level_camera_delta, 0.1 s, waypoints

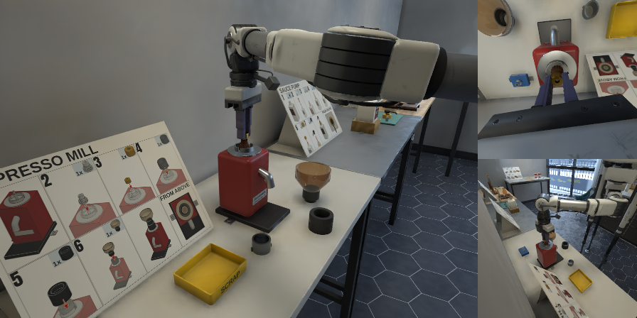R 10 241 765, -1 100 -1, -46 -1 -89, 20. Camera 471, 0 38 93, 100 1 0

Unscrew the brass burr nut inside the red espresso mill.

R501500500500468500480
